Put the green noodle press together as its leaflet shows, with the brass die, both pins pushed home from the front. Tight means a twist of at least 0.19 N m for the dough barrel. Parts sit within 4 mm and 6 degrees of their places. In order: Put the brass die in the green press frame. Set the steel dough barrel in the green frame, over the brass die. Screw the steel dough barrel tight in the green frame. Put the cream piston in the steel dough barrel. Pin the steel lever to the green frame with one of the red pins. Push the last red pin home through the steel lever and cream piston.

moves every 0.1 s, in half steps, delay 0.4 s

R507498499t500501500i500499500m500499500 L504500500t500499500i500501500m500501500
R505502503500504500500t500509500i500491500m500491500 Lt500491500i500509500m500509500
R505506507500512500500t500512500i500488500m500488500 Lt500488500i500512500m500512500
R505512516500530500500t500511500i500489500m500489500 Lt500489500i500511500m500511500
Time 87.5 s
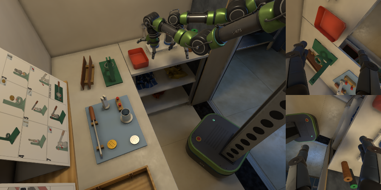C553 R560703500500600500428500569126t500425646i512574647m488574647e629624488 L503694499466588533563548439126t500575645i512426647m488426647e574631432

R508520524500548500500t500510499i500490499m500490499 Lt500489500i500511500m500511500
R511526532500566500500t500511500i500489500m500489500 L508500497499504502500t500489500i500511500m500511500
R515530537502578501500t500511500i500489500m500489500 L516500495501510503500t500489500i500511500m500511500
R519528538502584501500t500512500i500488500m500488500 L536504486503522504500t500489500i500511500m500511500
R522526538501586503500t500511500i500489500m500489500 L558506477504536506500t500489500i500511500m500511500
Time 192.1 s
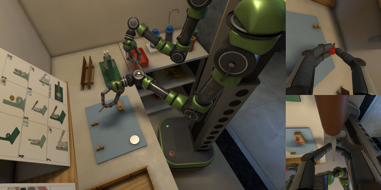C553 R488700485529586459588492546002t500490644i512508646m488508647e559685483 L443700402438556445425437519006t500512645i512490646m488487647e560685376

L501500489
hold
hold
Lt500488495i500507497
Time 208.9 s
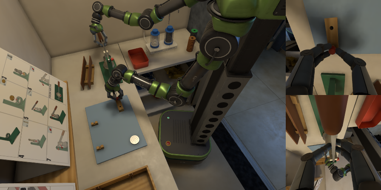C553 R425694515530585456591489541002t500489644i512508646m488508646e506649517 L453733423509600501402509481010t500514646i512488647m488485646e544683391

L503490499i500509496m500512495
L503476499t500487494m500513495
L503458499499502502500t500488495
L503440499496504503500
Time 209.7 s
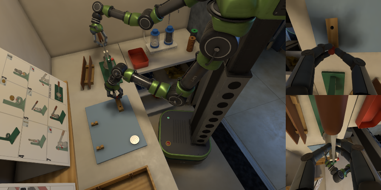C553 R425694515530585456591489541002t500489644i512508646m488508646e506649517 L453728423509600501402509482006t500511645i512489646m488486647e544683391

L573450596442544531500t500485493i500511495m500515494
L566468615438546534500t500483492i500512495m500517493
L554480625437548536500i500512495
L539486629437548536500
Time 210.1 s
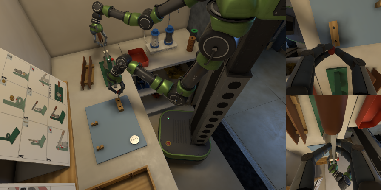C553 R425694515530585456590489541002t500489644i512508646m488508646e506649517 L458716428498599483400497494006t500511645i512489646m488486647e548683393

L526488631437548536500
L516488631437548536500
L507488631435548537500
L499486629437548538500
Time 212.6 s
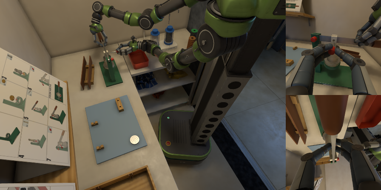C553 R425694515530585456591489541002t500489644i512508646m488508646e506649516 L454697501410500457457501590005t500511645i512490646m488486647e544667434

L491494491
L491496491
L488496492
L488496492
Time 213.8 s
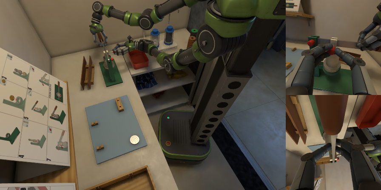C553 R425694515530585456591489541002t500489644i512508646m488508646e506649516 L448696498410501456456501590005t500511645i512490646m488487647e542666433

L488498492
L488498492
L488498492
L490498493
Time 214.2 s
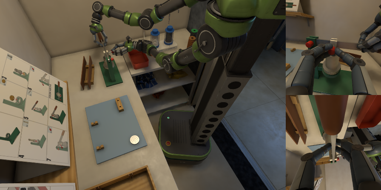C553 R425694515530585456591489541002t500489644i512508646m488508646e506649516 L446696498410501456456501590005t500511645i512490646m488487646e540666433

L490496493
L490496493
L492496494
L493496492
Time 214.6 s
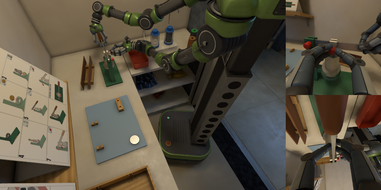C553 R425694515530585456591489541002t500489644i512508646m488508646e506649516 L443696497410501456456501590005t500511645i512490646m488487646e539666433

L495496493
hold
L498498495
hold
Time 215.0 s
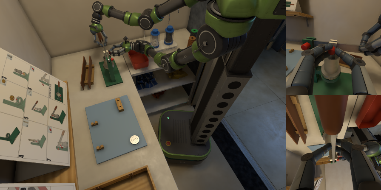C553 R425694515530585456591489541002t500489644i512508646m488508646e506649516 L442696496410501456456501590005t500511645i512490646m488487646e538665433

hold
hold
hold
hold
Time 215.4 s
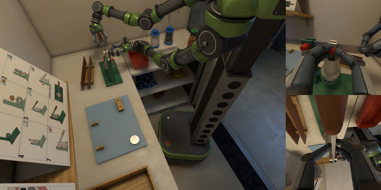C553 R425694515530585456591489541002t500489644i512508646m488508646e506649516 L441696496410501456456501590005t500511645i512490646m488487646e538665433

hold
R504498497t500512495i500489495m500488495 Lt500492497i500506498m500510497
Rt500501500i500499500m500499500 Lt500499500i500501500m500501500
Rt500499500i500501500m500501500 Lt500501500i500499500m500499500
Rt500498500i500503500m500503500 Lt500503500i500497500m500497500
Rt500497499i500503499m500504499 Lt500503499i500496499m500496499
Rt500493499i500508499m500509499 Lt500508500i500492500m500493500
Rt500493500i500508500m500508500 Lt500508500i500492500
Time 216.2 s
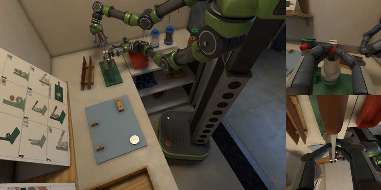C553 R425695515530585456591490541005t500487645i512510647m488509647e507649516 L441696496410501456456501590008t500512645i512489646m488485647e538665433

Rt500496501 Li500494501m500498500
hold
hold
R504492497 L507496499
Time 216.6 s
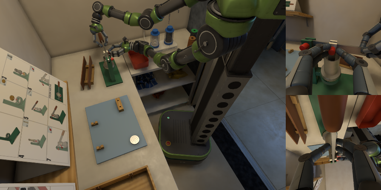C553 R425694515530585456590490541018t500481644i512516646m488516646e506649517 L441696496410501456456501590021t500519645i512482646m488479647e538665433

R504482497 L516496504
R504466497 L532498507
R504450497 L549498513
R508438497 L564498511
R518434495 L572498507
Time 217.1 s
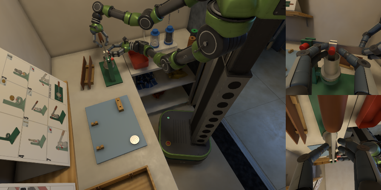C553 R426694515530585456590490541022t500480645i512519646m488519647e506649517 L441696496410501456456501590025t500522645i512480646m488479647e538665433

R523440494 L569498501
R523454494 L555498496
R518470495 L538498496
hold
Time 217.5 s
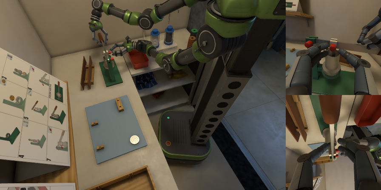C553 R426687515530585456591490541022t500480645i512519646m488519647e506649517 L448696498410501457457501590025t500522645i512480646m488479647e543667432

R505492498
hold
hold
hold
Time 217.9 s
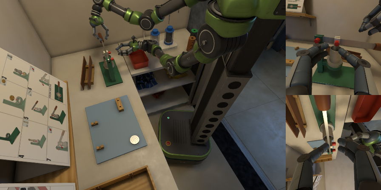C553 R429680514530585456591490541022t500480645i512519646m488519647e508651516 L456696498410501457457501590025t500522645i512480646m488479647e546670430

R505484498 L507496490504500502500
R507468499 L514496480509500504500
R512444499 L527498464516500508500
R515426501 L540498446523500512500
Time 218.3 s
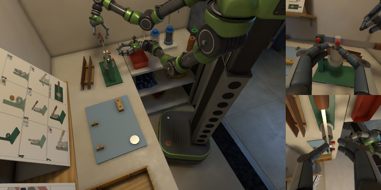C553 R429679514530585456590490541022t500480645i512519646m488519647e508651516 L457696498410501456456501590025t500522645i512480646m488479647e546670430

R515428501 L551498429530498515500
R513444502 L557498421536498518500
R509466500 L553498426534498517500
L545498435528500516500
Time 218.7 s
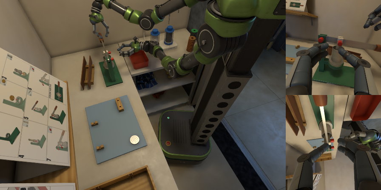C553 R430673514530585456591490541022t500480645i512519646m488519647e507650517 L460696494410501457457493590025t500522645i512480646m488479647e549673425

L535498452521500512500
L523498467513500509500
L514498480
hold
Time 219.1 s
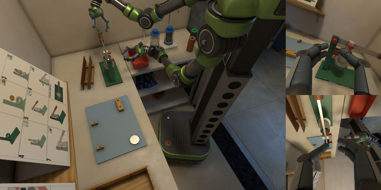C553 R432666515530585456591490541022t500480645i512519646m488519647e506649518 L468696483410502456458474587025t500522645i512480646m488479647e555680413

hold
hold
hold
hold
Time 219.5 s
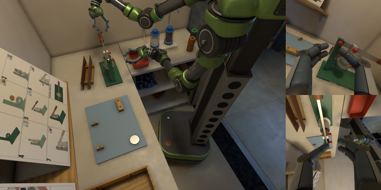C553 R432666515530585456591490541022t500480645i512519646m488519647e506648518 L471695479410501457459467585025t500522645i512480646m488479647e557681408

hold
hold
hold
hold
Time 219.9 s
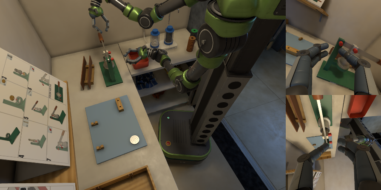C553 R432666515530585456590490541022t500480645i512519646m488519647e506648518 L471695479410501456459467585025t500522645i512480646m488479647e557681408

hold
hold
hold
hold
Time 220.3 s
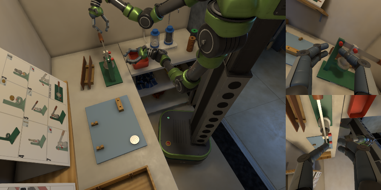C553 R432666515530585456590490541022t500480645i512519646m488519647e506648518 L471695479410501456459467585025t500522645i512480646m488479647e557681408

done
